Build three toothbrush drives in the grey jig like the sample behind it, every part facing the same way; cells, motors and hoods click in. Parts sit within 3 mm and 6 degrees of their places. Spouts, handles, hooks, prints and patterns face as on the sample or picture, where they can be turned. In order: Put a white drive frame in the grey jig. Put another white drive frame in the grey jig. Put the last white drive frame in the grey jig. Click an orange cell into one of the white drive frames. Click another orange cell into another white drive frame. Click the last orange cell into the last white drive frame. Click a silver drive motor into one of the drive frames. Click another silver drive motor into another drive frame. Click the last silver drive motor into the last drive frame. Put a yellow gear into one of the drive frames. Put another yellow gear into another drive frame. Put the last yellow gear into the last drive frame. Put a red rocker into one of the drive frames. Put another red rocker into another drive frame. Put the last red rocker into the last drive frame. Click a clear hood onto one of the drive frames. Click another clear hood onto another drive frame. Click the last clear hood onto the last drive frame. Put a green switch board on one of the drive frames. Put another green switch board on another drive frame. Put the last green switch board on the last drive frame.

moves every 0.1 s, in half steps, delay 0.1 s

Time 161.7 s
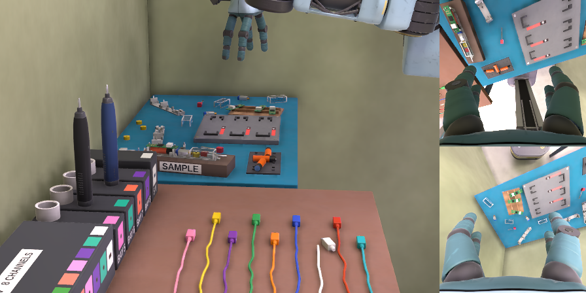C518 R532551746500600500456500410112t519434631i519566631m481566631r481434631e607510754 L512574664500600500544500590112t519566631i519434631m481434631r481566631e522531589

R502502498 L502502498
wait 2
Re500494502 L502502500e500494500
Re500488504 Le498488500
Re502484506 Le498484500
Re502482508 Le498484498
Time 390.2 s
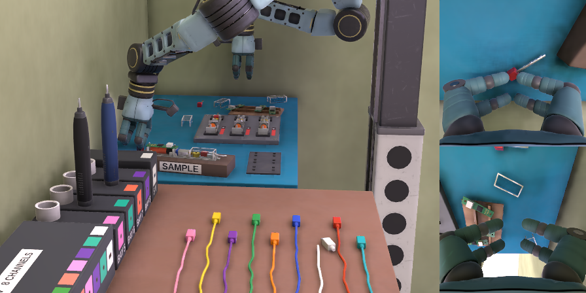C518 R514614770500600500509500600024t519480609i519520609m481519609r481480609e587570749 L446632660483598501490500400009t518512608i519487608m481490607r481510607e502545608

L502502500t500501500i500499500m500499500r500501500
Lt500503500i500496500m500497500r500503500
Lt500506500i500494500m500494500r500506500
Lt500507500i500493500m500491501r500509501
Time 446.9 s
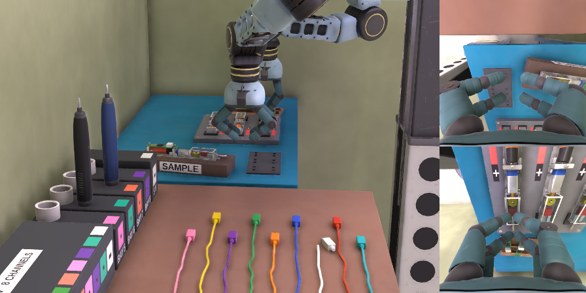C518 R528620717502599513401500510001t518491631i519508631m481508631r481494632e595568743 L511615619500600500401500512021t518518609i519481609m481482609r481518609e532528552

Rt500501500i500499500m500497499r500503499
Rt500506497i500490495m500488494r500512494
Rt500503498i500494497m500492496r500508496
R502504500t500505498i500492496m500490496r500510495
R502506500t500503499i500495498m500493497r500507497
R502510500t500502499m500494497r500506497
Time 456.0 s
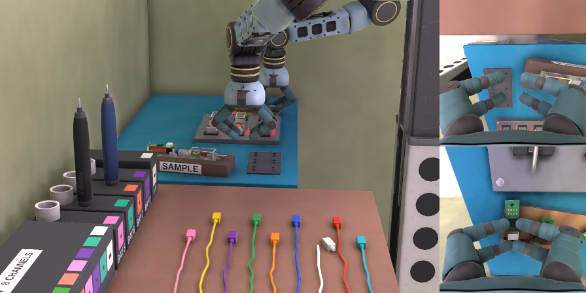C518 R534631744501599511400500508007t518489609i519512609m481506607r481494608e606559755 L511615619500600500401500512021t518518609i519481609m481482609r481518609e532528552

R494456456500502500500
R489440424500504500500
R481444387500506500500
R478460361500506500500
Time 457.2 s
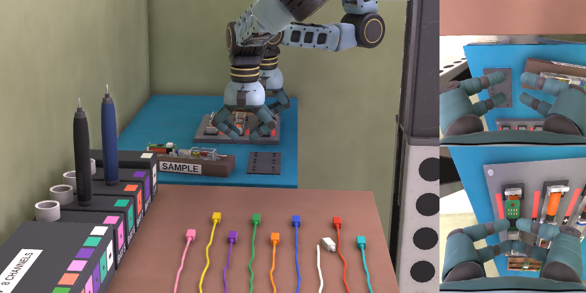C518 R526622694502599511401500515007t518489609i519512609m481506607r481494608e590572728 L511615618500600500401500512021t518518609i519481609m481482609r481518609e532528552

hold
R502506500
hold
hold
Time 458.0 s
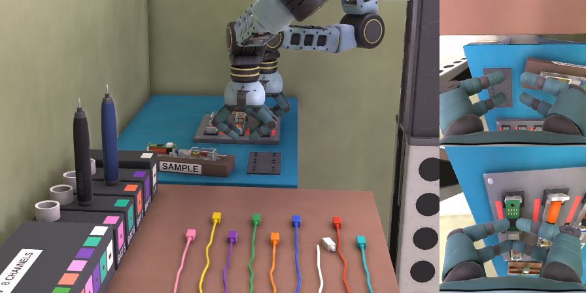C518 R526624692501600509401500514007t518489609i519512609m481506607r481494608e590572727 L511615619500600500401500512021t518518609i519481609m481482609r481518609e532528552

R496506502484490503500
R498506502
R502510500
R502512500
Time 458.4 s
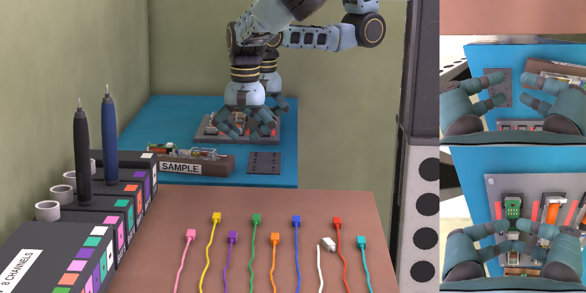C518 R525625692500600502401500510007t518489609i519512609m481506607r481494608e591572729 L511615619500600500401500512021t518518609i519481609m481482609r481518609e532528552

R502516500
R502514500
R500510500
R500506500
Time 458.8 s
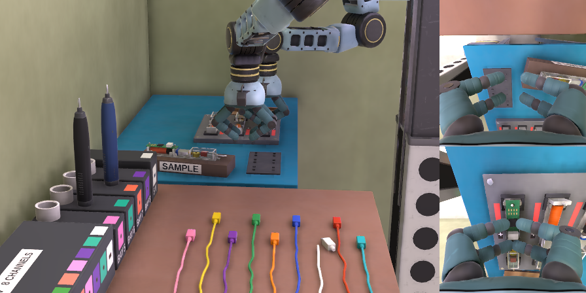C518 R525627692500600502401500510007t518489609i519512609m481505607r481494607e591572730 L511615619500600500401500512021t518518609i519481609m481482609r481518609e532528552

hold
hold
Rt500502499i500496498m500498499r500501499
Rt500500499i500501500m500500501r500500501
Rt500498500i500502500m500502500r500498500
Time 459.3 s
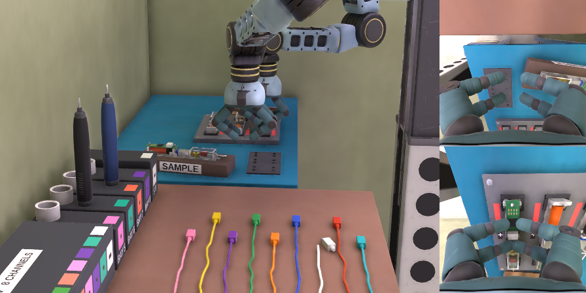C518 R525627692500600502401500510007t519489609i519512609m481505607r481494607e591572729 L511615619500600500401500512021t518518609i519481609m481482609r481518609e532528552

Rt500495500i500505500m500505500r500496500
Rt500492501i500508500m500513501r500487501
Rt500494500i500505500m500512501r500487501
Rt500497500m500509501r500491501
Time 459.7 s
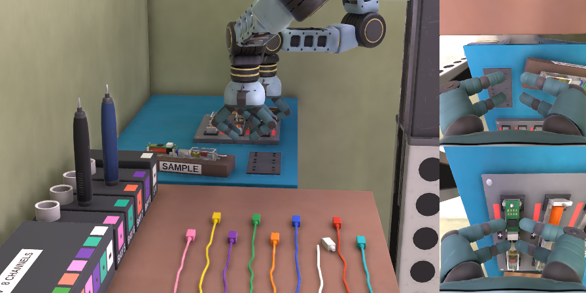C518 R525627692500600502401500510019t518482609i519518609m481513608r481487608e591572729 L511615619500600500401500512021t518518609i519481609m481482609r481518609e532528552

Rm500504501r500496501
hold
hold
R502492508
R503480518500502500500
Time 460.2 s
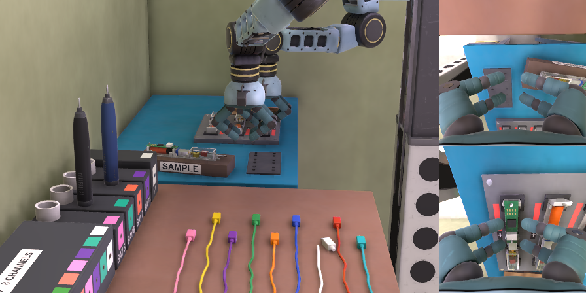C518 R525627692500600502401500510022t518481609i519519609m481519609r481481609e591572729 L511615619500600500401500512021t518518609i519481609m481482609r481518609e532528552

R502456544502506500500
R503440574502508500500
R503442610502512500500
R504456636504514500500
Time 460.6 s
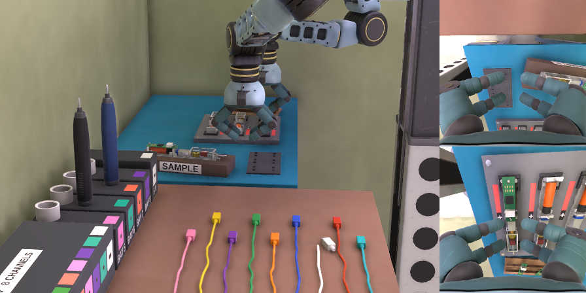C518 R525619701500600502401500514022t518481609i519519609m481519609r481481609e593571733 L511615618500600500401500512021t518518609i519481609m481482609r481518609e532528552

R504476654506516500500
R505490660506516498500
R503504660506516498500
R502514656504516498500
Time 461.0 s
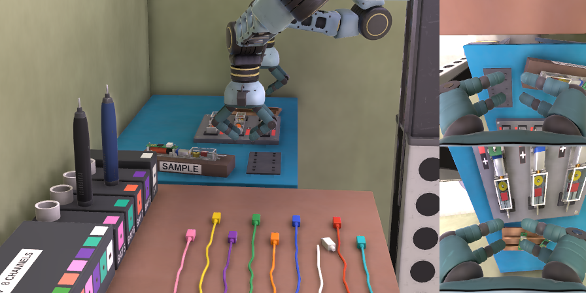C518 R526615730501600504403500524022t518481609i519519609m481519609r481481609e599566745 L511615619500600500401500512021t518518609i519481609m481482609r481518609e532528552

R504522636504514500500
R503526612504512500500
R503534574
R502538542504504500500
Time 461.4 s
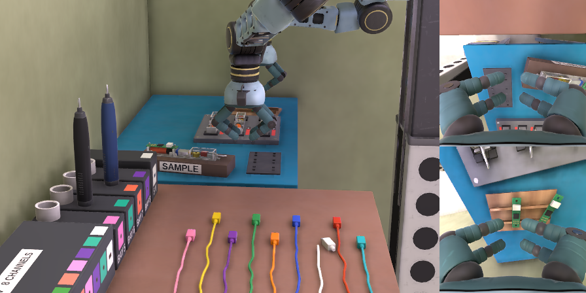C518 R526619751502600505405500531022t518481609i519519609m481519609r481481609e601563751 L511615619500600500401500512021t518518609i519481609m481482609r481518609e532528552

R501534518
R500524506
R500514500
R502508500
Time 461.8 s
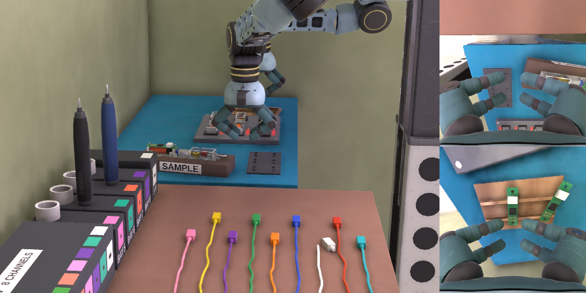C518 R526623753502600507405500532022t518481609i519519609m481519609r481481609e601563751 L511615619500600500401500512021t518518609i519481609m481482609r481518609e532528552

hold
hold
hold
R500510498
R500520498
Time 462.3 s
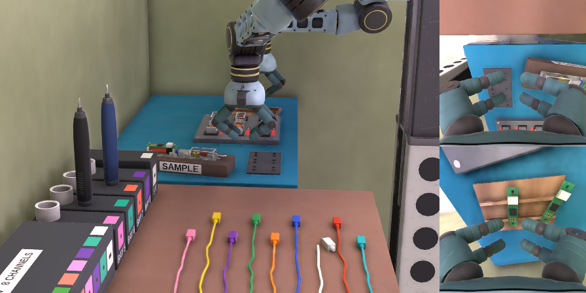C518 R526624753502600507405500532022t518481609i519519609m481519609r481481609e601563751 L511615619500600500401500512021t518518609i519481609m481482609r481518609e532528552

R500534498
R500540498
R500534498
R502524500
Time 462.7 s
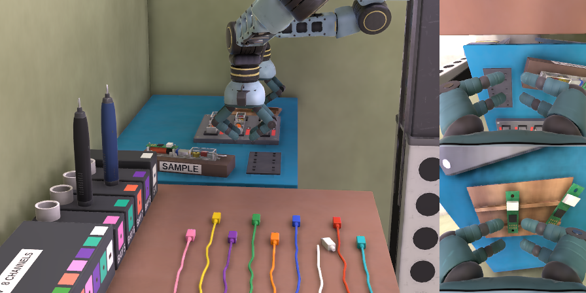C518 R526629753502600507405500532022t518481609i519519609m481519609r481481609e600564750 L511615619500600500401500512021t518518609i519481609m481482609r481518609e532528552

R502514500
R502508500
hold
hold
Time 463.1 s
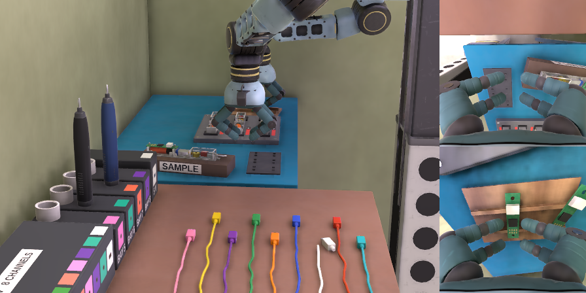C518 R526631753502600507405500532022t518481609i519519609m481519609r481481609e600564750 L511615619500600500401500512021t518518609i519481609m481482609r481518609e532528552

Rt500505500i500495500m500495500r500505500
hold
Rt500505500i500495500m500495500r500505500
Rt500505500i500495500m500495500r500505500
Rt500505500i500495500m500495500r500505500
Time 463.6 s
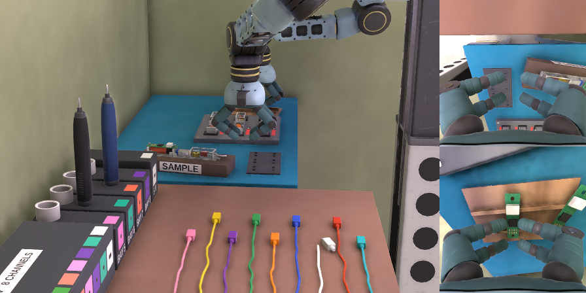C518 R526631753502600507405500532010t518487609i519513609m481513609r481486609e600564750 L511615619500600500401500512021t518518609i519481609m481482609r481518609e532528552

Rt500501500i500497500m500495500r500505500
Rt500499500i500501500m500495500r500505500
Rm500495500r500505500
Rm500495501r500505501
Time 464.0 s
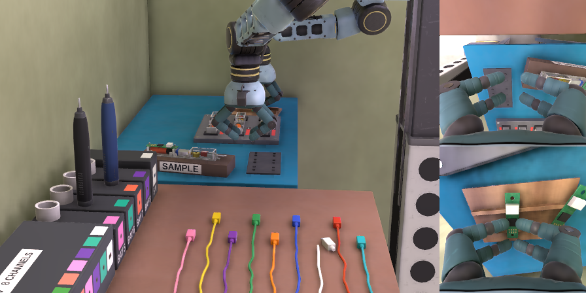C518 R526631753502600507405500532008t518488609i519512609m481507609r481492609e600564750 L511615619500600500401500512021t518518609i519481609m481482609r481518609e532528552

Rt500502499i500497499m500499499r500501499
Rt500504498i500494497m500497497r500503497
Rt500505498i500492496m500495495r500505495
Rt500505497
hold
Ri500492495
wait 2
R498494498500494500500
R496484494500486500500
